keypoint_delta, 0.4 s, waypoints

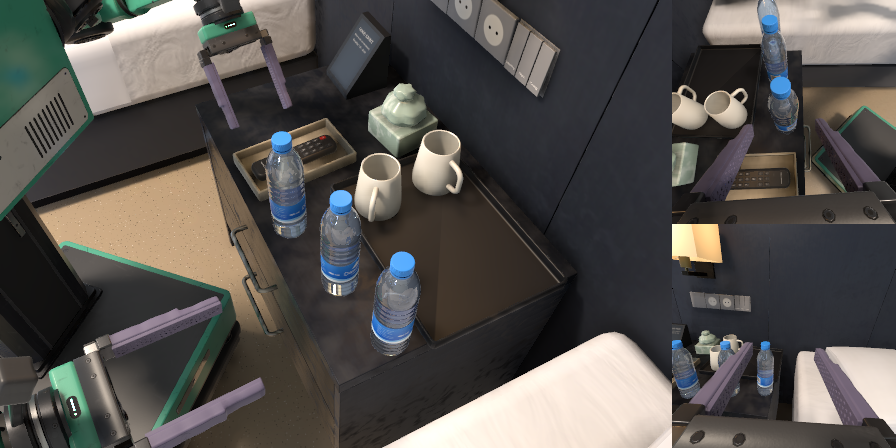R -95 461 221, 85 10 51, 51 3 -86, 80. L -116 571 672, 34 76 -55, -85 0 -53, 80. Camera 789, 0 79 62, 100 0 0

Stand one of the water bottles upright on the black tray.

R500500499 L539596433511499500505499510
